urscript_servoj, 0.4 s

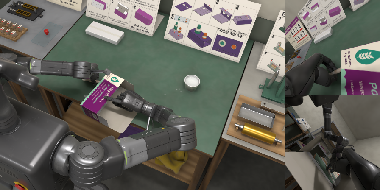R joints 73 39 -122 73 29 64 19, 439 -73 850, 19 82 -55, -25 58 78, 0, tips 32 78 95, 29 110 121, 5 40 64, -10 38 59, -22 37 54. L joints 62 24 -81 94 26 -88 91, 518 90 825, 0 0 -100, -93 -37 0, 8, tips 15 -35 124, 24 -58 125, 6 -59 124, -10 -42 56, -22 -42 51. Torso joints 310. Base. Camera -232 -493 1976, 54 24 -81, 42 -91 1
servoj([1.2789, 0.6742, -2.1253, 1.2780, 0.4990, 1.1247, 0.3230]) # right
rq_move(255) # right
set_thumb([0.032, 0.078, 0.095]) # right
set_index([0.029, 0.110, 0.121]) # right
set_middle([0.005, 0.040, 0.064]) # right
set_ring([-0.010, 0.038, 0.059]) # right
set_little([-0.022, 0.037, 0.054]) # right
servoj([1.0792, 0.4237, -1.4155, 1.6418, 0.4505, -1.5400, 1.5918]) # left
rq_move(233) # left
set_thumb([0.015, -0.035, 0.124]) # left
set_index([0.024, -0.058, 0.125]) # left
set_middle([0.006, -0.059, 0.124]) # left
set_ring([-0.010, -0.042, 0.056]) # left
set_little([-0.022, -0.042, 0.051]) # left
set_torso([0.310])
set_base([0.000, 0.000, 0.0000])

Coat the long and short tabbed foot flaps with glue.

servoj([1.2793, 0.6738, -2.1288, 1.2772, 0.4942, 1.1128, 0.3184]) # right
set_thumb([0.033, 0.078, 0.095]) # right
set_index([0.029, 0.098, 0.125]) # right
servoj([1.0925, 0.4189, -1.4332, 1.6374, 0.4609, -1.5366, 1.6059]) # left
rq_move(255) # left
set_thumb([0.018, -0.045, 0.120]) # left
set_index([0.023, -0.054, 0.124]) # left
set_middle([0.005, -0.055, 0.123]) # left
set_ring([-0.011, -0.042, 0.057]) # left
set_little([-0.021, -0.041, 0.051]) # left
